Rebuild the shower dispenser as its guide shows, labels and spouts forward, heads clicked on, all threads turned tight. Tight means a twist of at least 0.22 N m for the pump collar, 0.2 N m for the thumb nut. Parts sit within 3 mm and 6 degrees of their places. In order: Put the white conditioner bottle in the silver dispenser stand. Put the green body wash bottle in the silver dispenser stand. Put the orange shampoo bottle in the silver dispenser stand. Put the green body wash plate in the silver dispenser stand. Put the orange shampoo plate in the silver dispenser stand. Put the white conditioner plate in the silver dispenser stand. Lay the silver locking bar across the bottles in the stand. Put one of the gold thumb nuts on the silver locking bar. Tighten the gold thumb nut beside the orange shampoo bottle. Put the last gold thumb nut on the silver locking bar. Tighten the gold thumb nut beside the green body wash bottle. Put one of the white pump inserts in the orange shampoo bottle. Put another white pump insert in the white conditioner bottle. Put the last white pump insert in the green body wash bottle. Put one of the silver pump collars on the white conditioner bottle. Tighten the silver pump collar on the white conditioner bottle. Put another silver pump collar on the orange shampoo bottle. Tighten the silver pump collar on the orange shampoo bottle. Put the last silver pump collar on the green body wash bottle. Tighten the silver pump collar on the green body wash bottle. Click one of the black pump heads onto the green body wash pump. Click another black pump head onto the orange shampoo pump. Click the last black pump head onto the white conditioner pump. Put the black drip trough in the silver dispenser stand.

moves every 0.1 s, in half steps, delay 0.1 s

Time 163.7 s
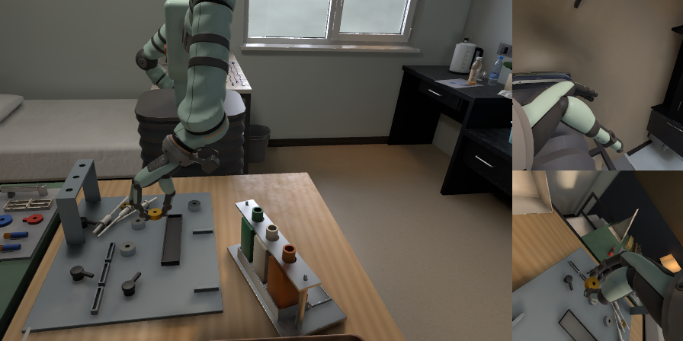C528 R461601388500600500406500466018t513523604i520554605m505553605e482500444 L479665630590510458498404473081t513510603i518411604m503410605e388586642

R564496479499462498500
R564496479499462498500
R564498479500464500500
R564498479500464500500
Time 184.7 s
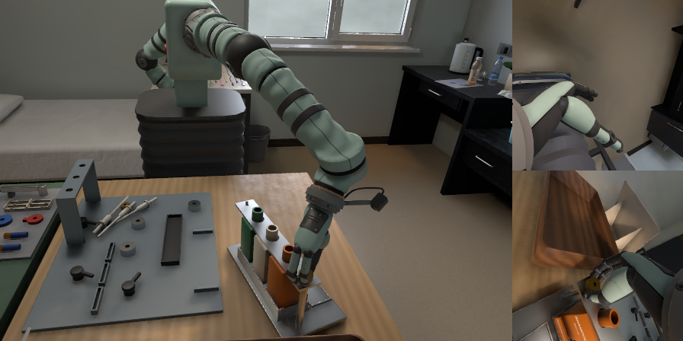C528 R527611364500600500440500420022t511522604i520556605m505556605e498538437 L479665630590510458498404473081t513510603i518411604m503410605e388586641

R501496502i500504500m500506500
Rt501497500m501504500
Rm501501500
hold
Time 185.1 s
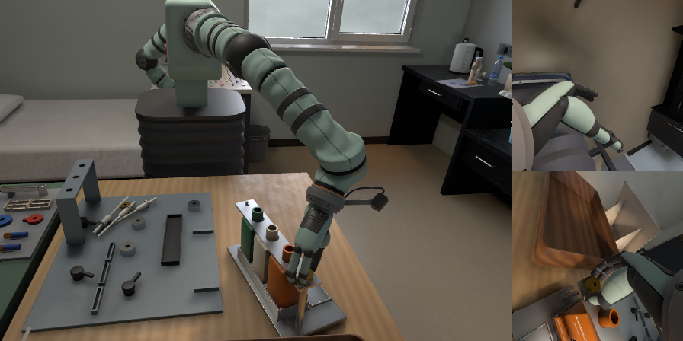C528 R527611364500600500440500420031t512518604i521560605m505561605e498538437 L479665630590510458498404473081t513510603i518411604m503410605e388586641

hold
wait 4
R499496503498496501500
R498496501498470501500
R498496501498442501500
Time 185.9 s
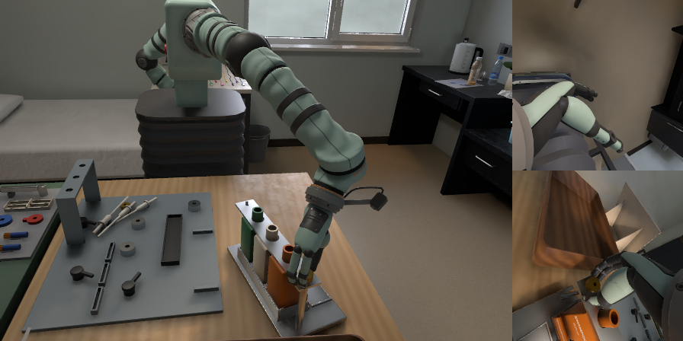C528 R527611364499600500447499415030t512518604i521561605m505561605e496535436 L480665630590510458498404473081t513510603i518411604m503410605e388586641

R500496504500428500500
R500494504502426499500
R499494503502428499500
R501496502500436500500
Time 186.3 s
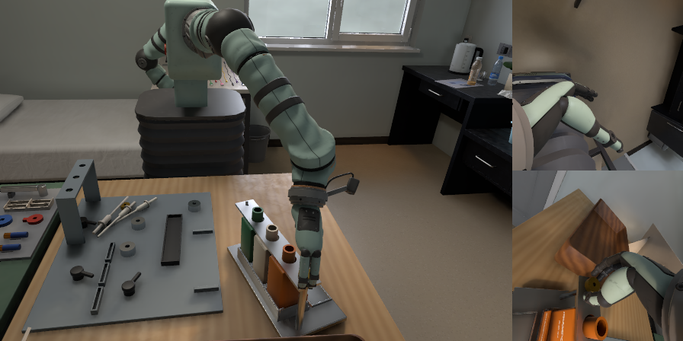C528 R526611364499600499500499400030t512518604i520561605m506561605e487525435 L479665630590510458498404473081t513510603i518411604m503410605e388586641

R501498502499460498500
R501496502499484498500
R502496503500496500500
hold
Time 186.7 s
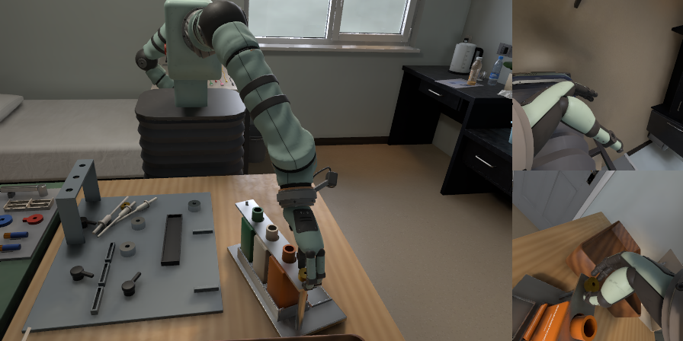C528 R526611364500600499519499402030t512518604i520561605m506561605e486524435 L479665630590510458498404473081t513510603i518411604m503410605e388586641

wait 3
Rt501505500i499496500m500496500
hold
Rt500505500
Rt500502500i500496500m500496500
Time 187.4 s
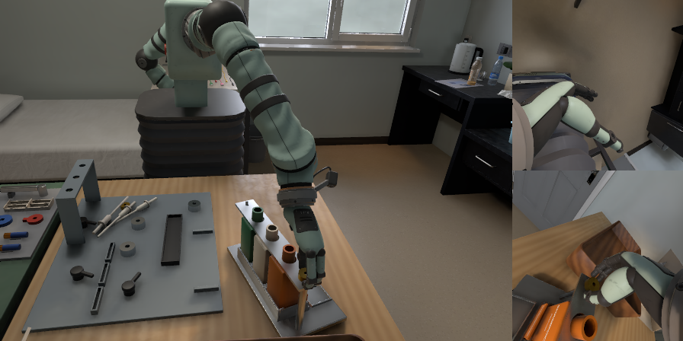C528 R526611364500600499518499402024t513521604i520557605m505558605e486524435 L479665630590510458498404473081t513510603i518411604m503410605e388586641

Rt500499500m500496501
Ri500496501
Rt501507499i500499500m500499500
Rt502519495i499493498m499494497
Rt502522493i499492497m499492496
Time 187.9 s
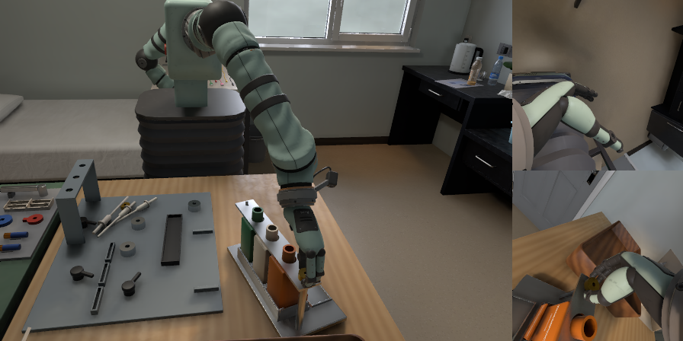C528 R526611364500600499518499402021t513522605i520555606m505555605e486524435 L479665630590510458498404473081t513510603i518411604m503410605e388586641

Rt502524491i499490496m499490495
R503498501500518500500t503524490i498488495m500490495
R503496501500552500500t504526490i498487495m500489495
R503496501500562500500t505529488i498486495m500488495
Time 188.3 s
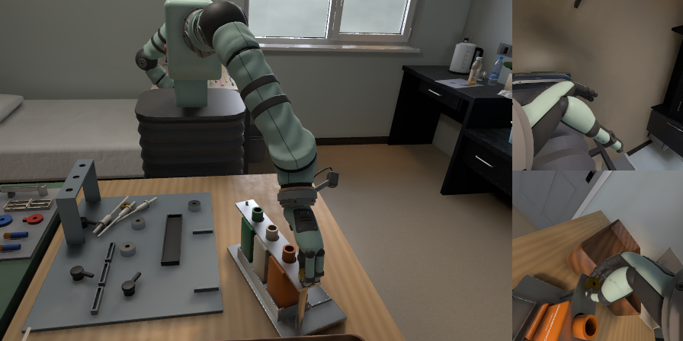C528 R526611364500600499508500400017t511524604i520554605m505553604e487525435 L479665630590510458497404473081t513510603i518411604m503410605e388586641

R503496501500548500500t506532485i498485494m500486493
R501496502500534500500t507533484
R501496502499530498500t508531485m499486494
R501496502497528499500t509530486i497487495m498487494
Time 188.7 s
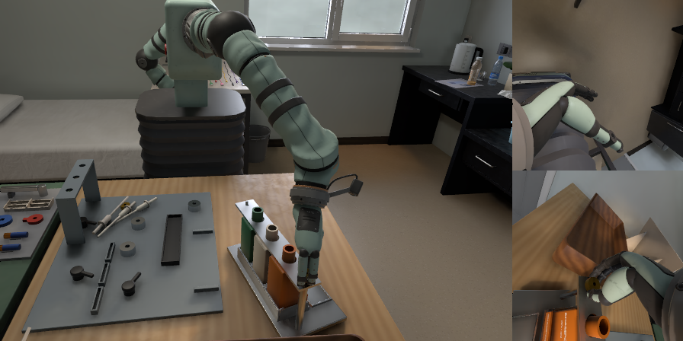C528 R526611364500600500474500403016t508525604i521552604m507554604e490529435 L479665630590510458498404473081t513510603i518411604m503410605e388586641

R501496502498528501500t510528487i497488495
R501496502500528500500t510527489i497488496m499488495
R501496502500528500500t510526489i497489496
R501496502500528500500t510525490
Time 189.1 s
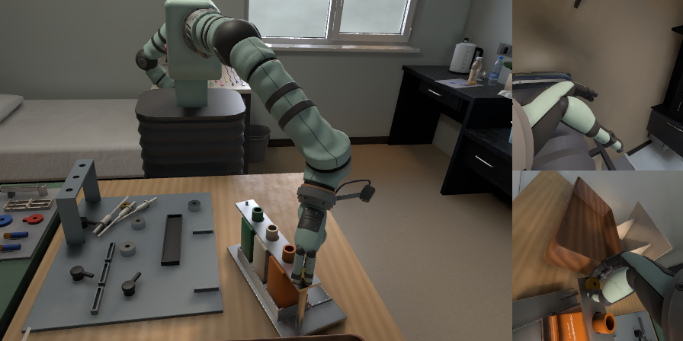C528 R527611364500600499455500411016t509525604i520553605m505554604e494533436 L479665630590510458498404473081t513510603i518411604m503410605e388586641

R501496502500528500500m500489495
R501496502500522500500t510524490i498489496
hold
hold
